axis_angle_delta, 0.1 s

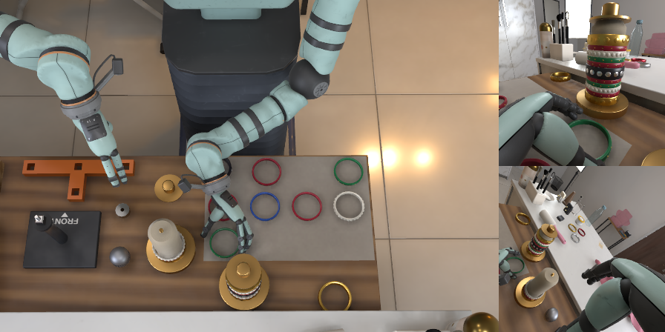R 444 -207 313, 0 0 -100, 94 34 0, 81, tips 13 -10 103, 18 89 104, 3 90 105. L 526 -21 13, 70 -26 -67, -41 -91 -8, 81, tips 13 8 104, 18 -86 105, 4 -87 105. Base. Camera 848 33 1283, -37 0 -93, 1 100 0

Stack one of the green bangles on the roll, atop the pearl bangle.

right position: 0.1 0.0 0.0; rotation: -0.92 0.39 0.05 0.1; thumb: 0.0 0.0 0.0; index: 0.0 0.0 0.0; middle: 0.0 0.0 0.0
left position: 0.0 0.0 0.0; rotation: 0.06 0.87 -0.49 0.1; gripper: 7.7; thumb: -0.1 -0.5 0.0; index: 0.0 0.4 0.0; middle: 0.0 0.3 0.0
base: 0.0 0.0 0.0
